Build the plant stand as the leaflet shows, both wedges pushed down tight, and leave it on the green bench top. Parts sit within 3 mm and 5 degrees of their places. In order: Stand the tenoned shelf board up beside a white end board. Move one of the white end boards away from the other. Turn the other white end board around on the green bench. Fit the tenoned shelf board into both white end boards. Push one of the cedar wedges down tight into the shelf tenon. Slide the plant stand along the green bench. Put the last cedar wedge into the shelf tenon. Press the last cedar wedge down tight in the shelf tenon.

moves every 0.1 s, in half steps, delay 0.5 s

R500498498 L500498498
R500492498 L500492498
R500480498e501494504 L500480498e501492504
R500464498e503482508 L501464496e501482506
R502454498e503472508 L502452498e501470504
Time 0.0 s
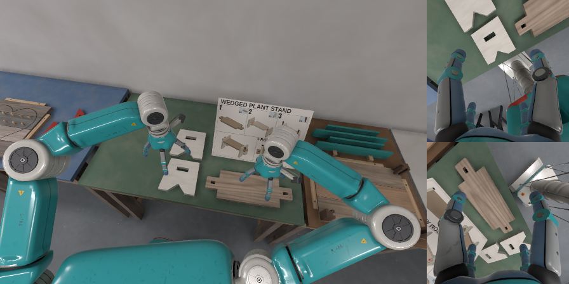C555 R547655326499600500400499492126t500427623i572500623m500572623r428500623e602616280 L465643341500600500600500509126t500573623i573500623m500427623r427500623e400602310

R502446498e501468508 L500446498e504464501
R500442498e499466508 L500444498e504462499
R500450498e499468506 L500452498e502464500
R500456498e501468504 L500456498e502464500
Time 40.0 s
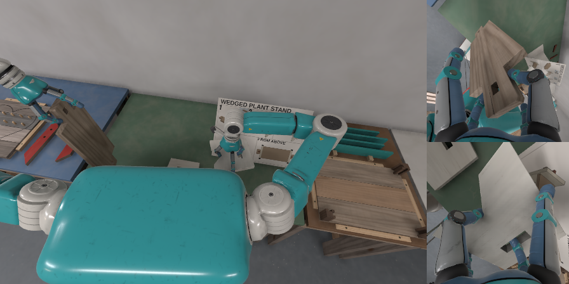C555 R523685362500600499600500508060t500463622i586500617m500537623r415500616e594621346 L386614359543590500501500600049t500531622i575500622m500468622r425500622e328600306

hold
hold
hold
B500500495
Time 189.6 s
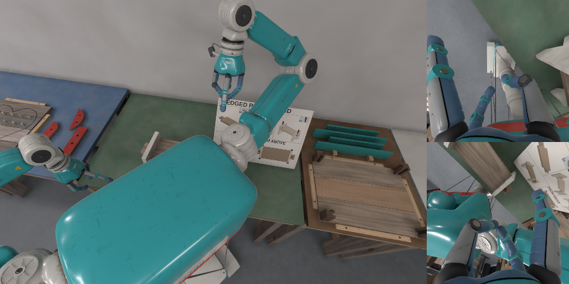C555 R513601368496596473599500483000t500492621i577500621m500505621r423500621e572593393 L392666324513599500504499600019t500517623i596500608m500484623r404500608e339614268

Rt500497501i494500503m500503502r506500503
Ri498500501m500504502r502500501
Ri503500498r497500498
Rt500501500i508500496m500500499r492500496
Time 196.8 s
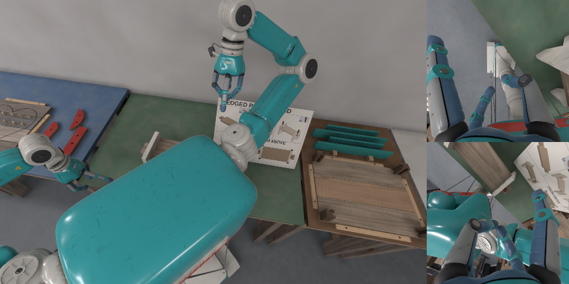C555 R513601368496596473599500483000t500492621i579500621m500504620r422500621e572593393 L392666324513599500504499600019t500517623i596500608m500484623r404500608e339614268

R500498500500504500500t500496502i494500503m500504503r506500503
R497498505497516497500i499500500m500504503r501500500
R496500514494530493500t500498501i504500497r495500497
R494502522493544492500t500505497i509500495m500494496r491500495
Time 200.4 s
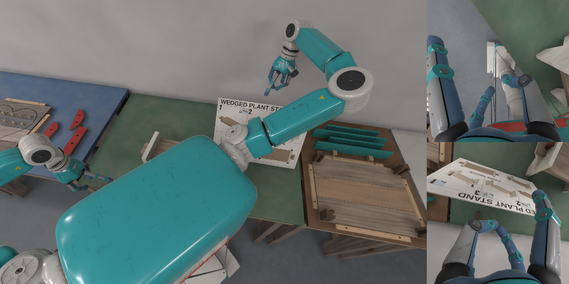C555 R567631416488598485423500564000t500492621i577500621m500505621r423500621e590582353 L392666324513599500504499600019t500517623i596500608m500484623r404500608e339614268

Rt500496501i494500503m500504502r506500503
Ri499500501m500505502r501500501
Ri505500498m500504502r496500498
Rt500503499i509500496m500497499r492500496
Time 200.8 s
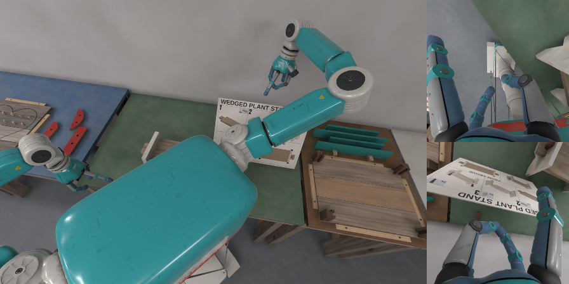C555 R567631416488598485423500564000t500494620i579500620m500502618r421500620e590582353 L392666324513599500504499600019t500517623i596500608m500484623r404500608e339614268

Rt500514493i508500496m500482488r492500496
Rt500522486i502500498m500471476r497500498
Rt500518488i498500501m500475479r504500502
Rt500511493i494500503m500484488r506500503
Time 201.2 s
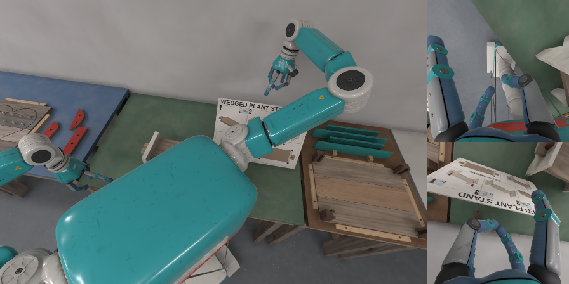C555 R567631416488598485423500564002t500491620i576500622m500506620r424500622e590582353 L392666324513599500504499600019t500517623i596500608m500484623r404500608e339614268

Rt500504497i494500503m500493495r506500503
R502500501t500499500m500499500r505500502
R507508519t500495501i501500500m500504502r499500500
R516520542t500486502i511500494m500515503r489500494
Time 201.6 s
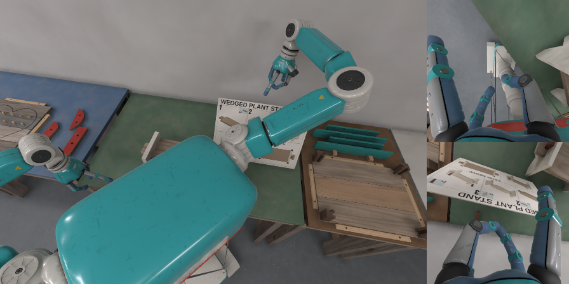C555 R567631416488598485423500564000t500495620i582500619m500502619r419500619e590582353 L392666324513599500504499600019t500517623i596500608m500484623r404500608e339614268

R522538563502500501500t500480502i516500490m500524503r486500492
R524554573t500483502i514500490m500522503r488500492
R519568564t500491501i511500491m500513502r489500492
R513582548t500498500m500505500r492500493
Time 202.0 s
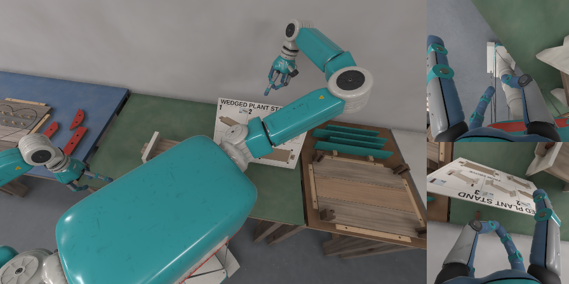C555 R567631417488598485423500564000t500493620i577500621m500503620r424500622e590582353 L392666324513599500504499600019t500517623i596500608m500484623r404500608e339614268

R509590533t500501500m500501500
R505592522m500499500
R502592514503502499500t500501500
R501590507t500501500r498500498
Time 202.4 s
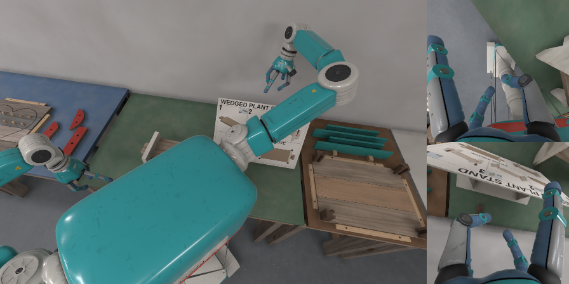C555 R571641430487598485423500564037t500474623i591500613m500524623r411500614e589585364 L392666324513599500504499600019t500517623i596500608m500484623r404500608e339614268

R501588503t500501500m500499500r498500498
R501586503t500501500r498500498
R501580503t500501500r498500498
R498572504499500502500m500499499r498500498
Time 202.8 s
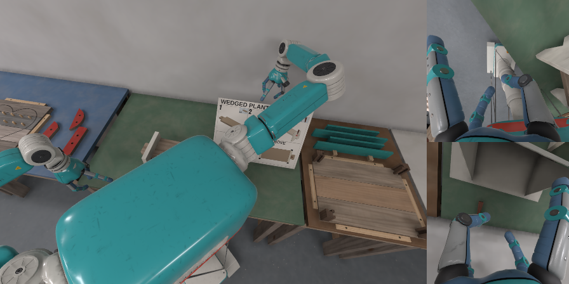C555 R573661437488598485423500564039t500474623i596500608m500526624r407500611e586590373 L392666324513599500504499600019t500517623i596500608m500484623r404500608e339614268

R498562504t500501500r498500498
R501554503497500501500m500499500
R501534503
R500516500r496500497
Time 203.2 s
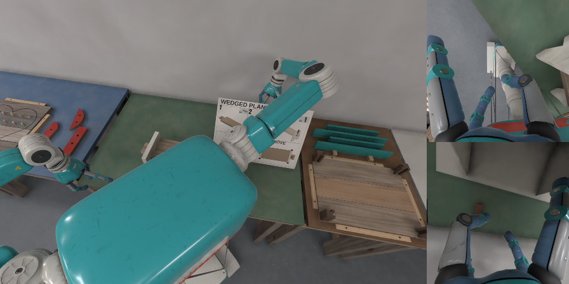C555 R573683438488598486423500564037t500475623i596500608m500525624r409500613e584596381 L392666324513599500504499600019t500517623i596500608m500484623r404500608e339614268

R500504500
hold
Rr497500497
Rr497500497
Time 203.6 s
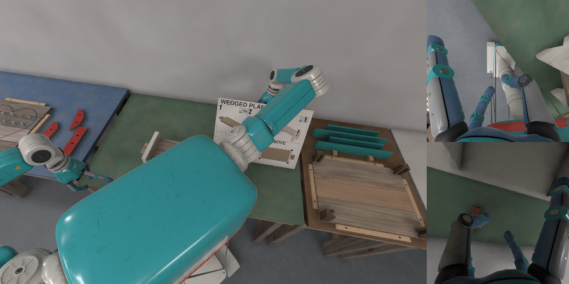C555 R573695439487598484423500564035t500476623i596500608m500524623r410500614e582602386 L392666324513599500504499600019t500517623i596500608m500484623r404500608e339614268

R500498500499500502500r497500497
R501516503
R503540508497500503500r497500497
R501552512r497500497
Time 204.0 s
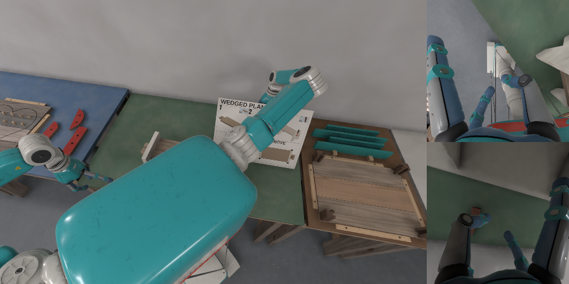C555 R573696439487598485423500564035t500476623i596500608m500524623r407500611e582602387 L392666324513599500504499600019t500517623i596500608m500484623r404500608e339614268

R501552512497500503500
R502540505
R502528501r495500495
R502522501
R500520500
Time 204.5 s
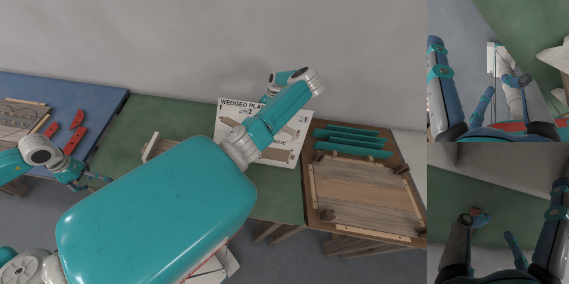C555 R573700440486598483423500564035t500476623i596500608m500524623r407500612e580605389 L392666324513599500504499600019t500517623i596500608m500484623r404500608e339614268

R499514493r497500497
R498506481r497500497
R498500475
R497496474
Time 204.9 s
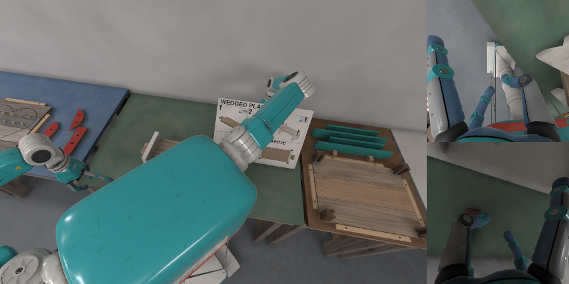C555 R573709441484597482423500564035t500476623i596500608m500524623r408500612e578613393 L392666324513599500504499600019t500517623i596500608m500484623r404500608e339614268

R497498474
R497496474
R499482484
R501464494
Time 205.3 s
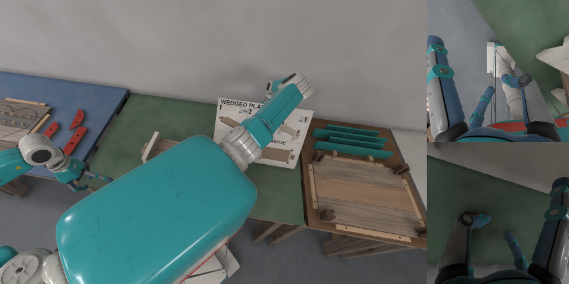C555 R573713439484597482423500564035t500476623i596500608m500524623r407500612e578613393 L392666324513599500504499600019t500517623i596500608m500484623r404500608e339614268

R507466503503492499500
R517482506506482496500
R523494506509474495500
R523498506511472496500
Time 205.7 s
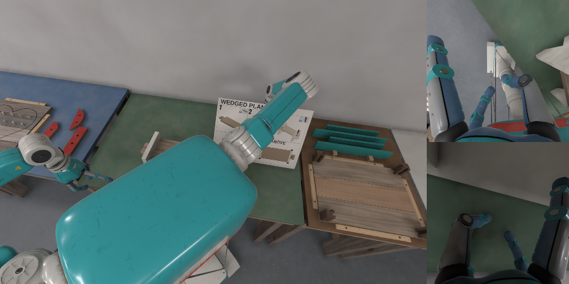C555 R572712434484597482423500564035t500476623i596500608m500524623r407500612e580609390 L392666324513599500504499600019t500517623i596500608m500484623r404500608e339614268

R523500506511472496500
R526500505511472496500
R526502505510472493500
R524502505510474493500
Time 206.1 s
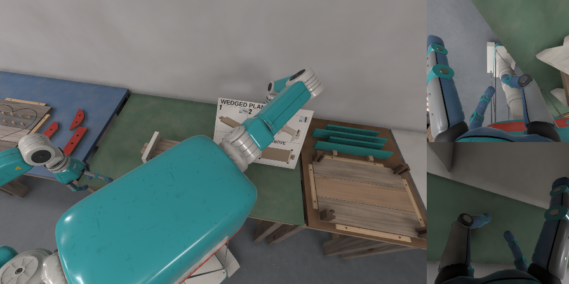C555 R574707435487598483419499559035t500476623i596500608m500524623r407500612e581607389 L392666324513599500504499600019t500517623i596500608m500484623r404500608e339614268

R522500506509476495500
R520500505508480497500
R513500501505486498500
R506498501503492499500
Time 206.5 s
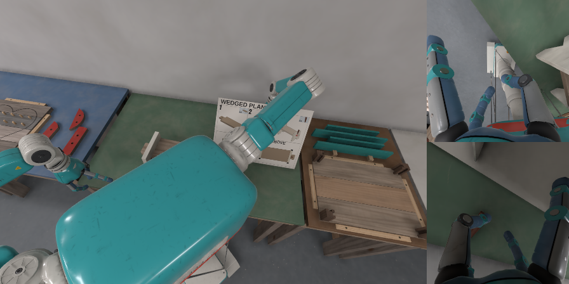C555 R580708436494599489407498538035t500476623i596500608m500524623r407500612e582606388 L392666324513599500505499600019t500517623i596500608m500484623r404500608e339614268

R503498499
hold
hold
R500504496497508501500
